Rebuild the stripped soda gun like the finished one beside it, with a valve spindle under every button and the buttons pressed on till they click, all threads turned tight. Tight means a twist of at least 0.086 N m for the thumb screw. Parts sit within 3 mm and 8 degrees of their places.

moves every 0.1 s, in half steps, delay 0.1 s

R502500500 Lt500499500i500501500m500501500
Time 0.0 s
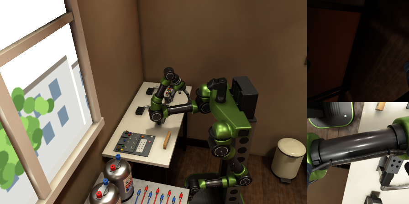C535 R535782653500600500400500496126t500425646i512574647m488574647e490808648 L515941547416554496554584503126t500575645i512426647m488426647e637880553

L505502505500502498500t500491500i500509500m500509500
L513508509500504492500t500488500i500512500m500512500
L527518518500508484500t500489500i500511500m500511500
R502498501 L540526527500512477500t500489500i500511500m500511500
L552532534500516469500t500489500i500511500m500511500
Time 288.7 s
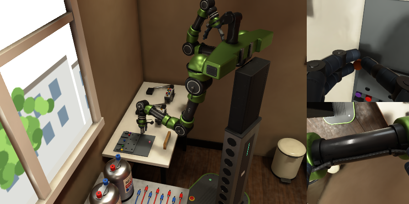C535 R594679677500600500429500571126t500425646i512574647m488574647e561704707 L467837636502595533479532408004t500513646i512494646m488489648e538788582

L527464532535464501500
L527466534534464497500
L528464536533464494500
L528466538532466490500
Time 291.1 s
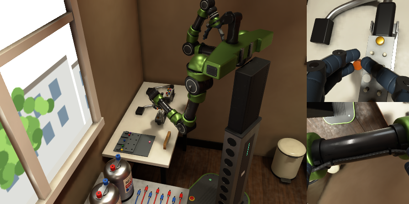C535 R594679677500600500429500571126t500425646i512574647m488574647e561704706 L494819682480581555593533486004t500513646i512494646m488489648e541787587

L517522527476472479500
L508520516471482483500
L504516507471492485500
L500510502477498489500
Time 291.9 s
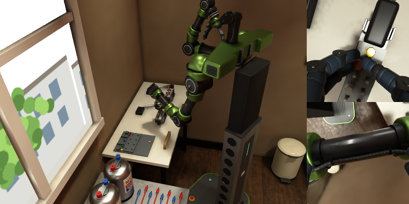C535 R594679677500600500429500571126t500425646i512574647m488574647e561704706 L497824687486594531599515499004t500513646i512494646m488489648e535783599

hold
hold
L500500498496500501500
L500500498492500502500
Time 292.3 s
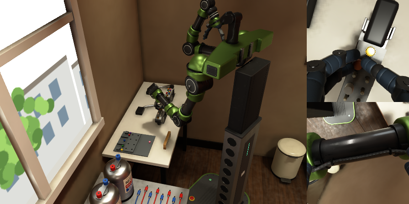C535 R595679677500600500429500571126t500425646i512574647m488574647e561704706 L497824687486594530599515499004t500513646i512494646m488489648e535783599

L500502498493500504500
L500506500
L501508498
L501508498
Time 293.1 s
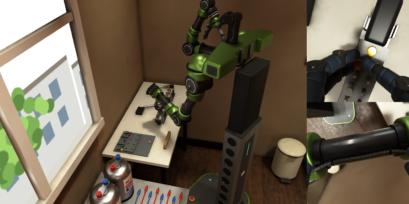C535 R595679677500600500429500571126t500425646i512574647m488574647e561704706 L497826687484595527599517498004t500513646i512494646m488489648e535782600

Lt500499500m500502499
Lt500501500i500499500m500499500
Lt500502500i500497500m500498500
Lt500504500i500496500m500497500
Lt500504500i500496500m500496500
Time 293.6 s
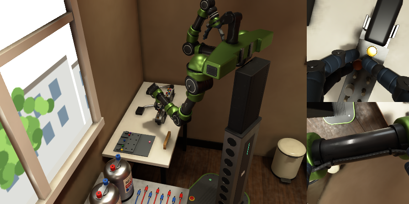C535 R595679677500600500429500571126t500425646i512574647m488574647e561704706 L497826687484595527599517498007t500514646i512493646m488487648e535782600

Li500495500m500496500
Lt500500499i500495501m500498500
Lt500499500i500495501m500500499
L501496498505500503500
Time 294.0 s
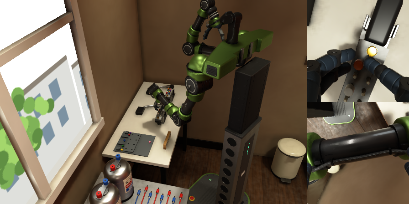C535 R594679677500600500429500571126t500425646i512574647m488574647e561704706 L497826687484595527599517498014t500517645i512488646m488484648e535782600

L501490498509500504500t500502500i500495500m500498499
L501478496512500505500i500496500
L496466491512498505500
L481464474510496508500
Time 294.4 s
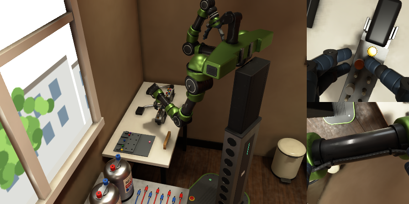C535 R595679677500600500429500571126t500425646i512574647m488574647e561704706 L497824687482593531598519499019t500518645i512483646m488482646e536783598

L464468456509494510500
L441478430508492515500
L425490410508490516500
L414496396507488519500
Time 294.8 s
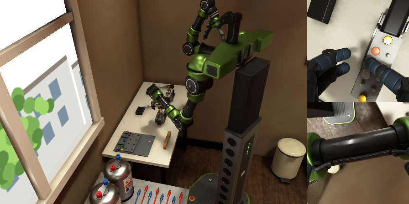C535 R595679677500600500429500571126t500425646i512574647m488574647e561704707 L490819679475590535597525504020t500519645i512482646m488482646e537785593

L408500391505486521500
L408500391501486520500
L406502390497484519500
L406504392492484517500
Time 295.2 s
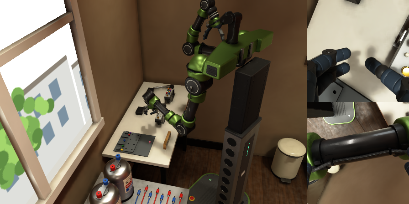C535 R594679677500600500429500571126t500425646i512574647m488574647e561704707 L475819662463586536593535511020t500519645i512482646m488482646e540788584

L406510392489484513500
L407516394486484510500
L407524394484484508500
L407530396484486508500
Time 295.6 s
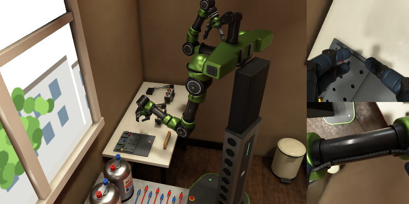C535 R594679677500600500429500571126t500425646i512574647m488574647e561704707 L459821644455585527589542517020t500519645i512482646m488482646e539788580

L410538397483486506500
L410544399482484503500
L410548399481484499500
L411548401480484493500
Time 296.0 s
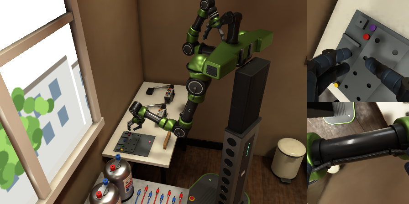C535 R594679677500600500429500571126t500425646i512574647m488574647e561704707 L443828626451586515586546520020t500519645i512482646m488482646e534787579

L414548404479486489500
L425546416481488488500
L439542429484490487500
L461532454486494485500
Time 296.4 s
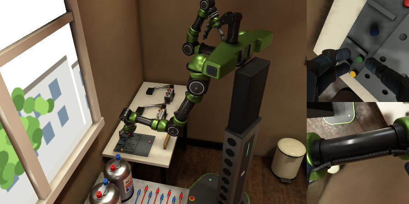C535 R594679677500600500429500571126t500425646i512574647m488574647e561704707 L429836611455589501587543522020t500519645i512482646m488482646e523784579

L479524474489496480500
L491516490491498480500
L497512497493498479500
hold
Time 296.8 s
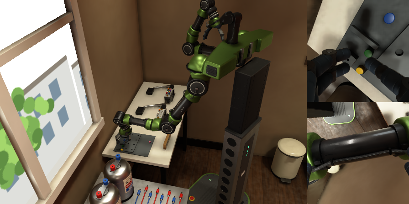C535 R594679677500600500429500571126t500425646i512574647m488574647e561704707 L425841606465594495591535521020t500519645i512482646m488482646e513779581

hold
hold
hold
hold
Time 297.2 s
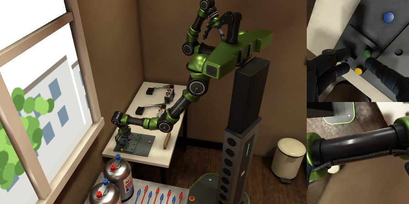C535 R594679677500600500429500571126t500425646i512574647m488574647e561704706 L425842606470595493593531521020t500519645i512482646m488482646e509777582

hold
hold
L503498503
hold
hold
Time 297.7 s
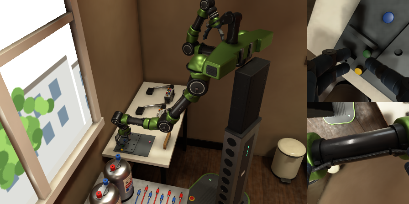C535 R594679677500600500429500571126t500425646i512574647m488574647e561704706 L425842606470595494593531521020t500519645i512482646m488482646e509777582

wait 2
L504504499
L505512497
L505516497
L503516497
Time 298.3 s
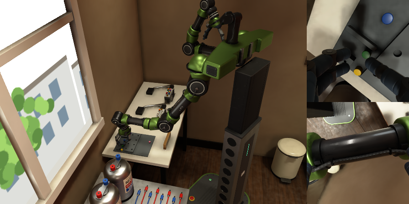C535 R594679677500600500429500571126t500425646i512574647m488574647e561704706 L426842606470595494593531521020t500519645i512482646m488482646e509777582

L500510498
L494506500
L488500501
L486498502
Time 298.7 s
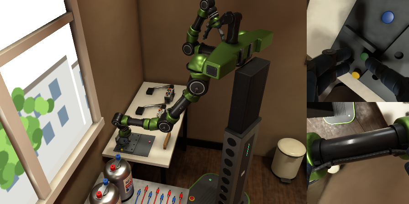C535 R594679677500600500429500571126t500425646i512574647m488574647e561704706 L425845606470595494593531521020t500519645i512482646m488482646e509777582

L485498500
L485498500
L485498500
L487498499
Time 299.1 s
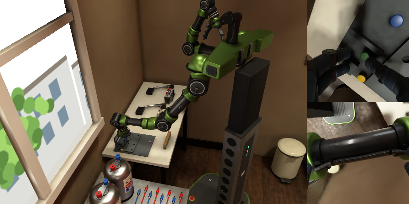C535 R594679677500600500429500571126t500425646i512574647m488574647e561704706 L422845606470595494593531521020t500519645i512482646m488482646e506775582

L492496500
hold
hold
L502498500
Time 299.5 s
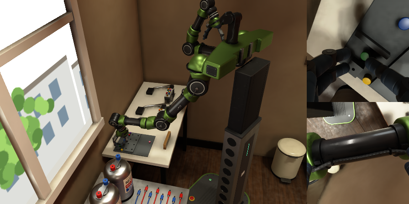C535 R594679677500600500429500571126t500425646i512574647m488574647e561704706 L420845606470595494593531521020t500519645i512482646m488482646e504773583

hold
hold
L505498503497500511500
L508496506495500520500
L503496505495500520500
